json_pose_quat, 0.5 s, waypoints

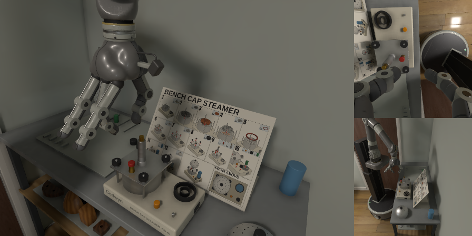R 431 -92 1108, 1 0 -100, -95 -33 -1, 42, tips 0 -34 176, 30 124 157, 0 31 178, -30 122 160. Base. Camera 282 -511 1342, 51 73 -45, 84 -54 7
{"arm": {"position": [0.431, -0.092, 1.108], "rotation": [0.003, -0.814, 0.580, -0.006], "gripper": 0.042, "thumb": [0.000, -0.034, 0.176], "index": [0.030, 0.124, 0.157], "middle": [0.000, 0.031, 0.178], "ring": [-0.030, 0.122, 0.160]}, "base": [0.000, 0.000, 0.000]}

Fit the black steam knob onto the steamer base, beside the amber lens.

{"arm": {"position": [0.404, -0.034, 1.141], "rotation": [-0.004, -0.937, 0.350, 0.002], "thumb": [0.000, -0.035, 0.176], "index": [0.030, 0.125, 0.158], "middle": [0.000, 0.032, 0.178], "ring": [-0.030, 0.126, 0.156]}}
